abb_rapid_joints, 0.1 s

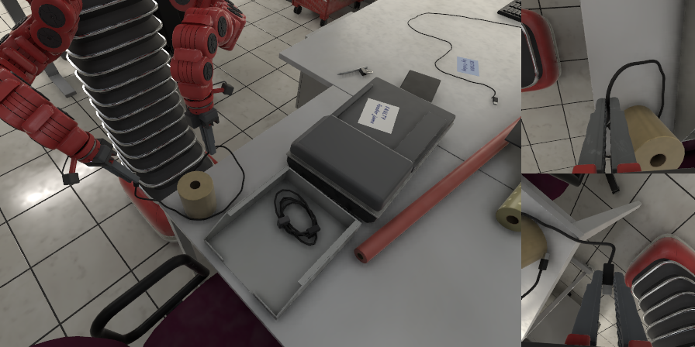R joints 35 1 31 32 90 -32 -116, 398 -256 55, 19 36 -91, -82 -46 -35, 14. L joints -48 7 31 27 63 -38 -27, 494 -54 100, 14 -2 -99, 99 1 14, 4. Torso joints 705. Camera 981 -352 730, -42 43 -80, 69 72 2
T_ROB_R: MoveAbsJ [35.2,0.9,31.1,32.2,90.1,-32.2,-116.4], vmax, fine, tool0;
T_ROB_R: g_MoveTo 14.0;
T_ROB_L: MoveAbsJ [-47.9,7.3,31.4,27.1,63.4,-38.1,-26.5], vmax, fine, tool0;
T_ROB_L: g_MoveTo 4.2;
Set_torso [704.6];

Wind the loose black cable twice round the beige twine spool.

T_ROB_R: MoveAbsJ [35.3,0.9,31.1,32.2,90.1,-32.2,-116.4], vmax, fine, tool0;
T_ROB_R: g_MoveTo 0.1;
T_ROB_L: MoveAbsJ [-44.4,5.5,31.9,26.1,62.5,-35.7,-34.8], vmax, fine, tool0;
T_ROB_L: g_MoveTo 0.0;
